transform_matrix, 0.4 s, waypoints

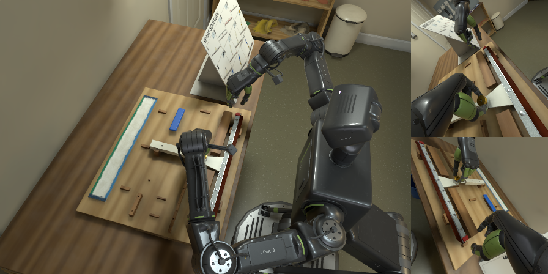R 367 -206 84, 0 1 -100, 84 55 0, 18, tips 15 24 124, 16 70 125, 6 43 74, -10 40 66, -21 39 60. L 426 33 64, 0 0 -100, -10 99 0, 10, tips 16 -29 124, 15 -63 125, 6 -45 63, -10 -42 56, -22 -41 51. Base. Camera 289 621 945, 13 -59 -79, -96 -27 4
right matrix: -0.549 0.836 -0.005 0.367 0.836 0.549 0.007 -0.206 0.009 0.000 -1.000 0.084; gripper: 0.018; thumb: 0.015 0.024 0.124; index: 0.016 0.070 0.125; middle: 0.006 0.043 0.074; ring: -0.010 0.040 0.066; little: -0.021 0.039 0.060
left matrix: -0.995 -0.104 0.002 0.426 -0.104 0.995 0.004 0.033 -0.003 0.004 -1.000 0.064; gripper: 0.010; thumb: 0.016 -0.029 0.124; index: 0.015 -0.063 0.125; middle: 0.006 -0.045 0.063; ring: -0.010 -0.042 0.056; little: -0.022 -0.041 0.051
base: 0.000 0.000 0.000

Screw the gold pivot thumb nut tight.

right matrix: -0.549 0.836 -0.004 0.367 0.836 0.549 0.008 -0.206 0.009 0.001 -1.000 0.084; gripper: 0.017; index: 0.015 0.070 0.125; middle: 0.007 0.043 0.074; little: -0.022 0.039 0.059
left matrix: -0.834 0.551 0.001 0.424 0.551 0.834 0.002 0.033 0.000 0.002 -1.000 0.064; gripper: 0.000; thumb: 0.016 -0.043 0.121; index: 0.017 -0.049 0.121; ring: -0.011 -0.043 0.056; little: -0.021 -0.041 0.052
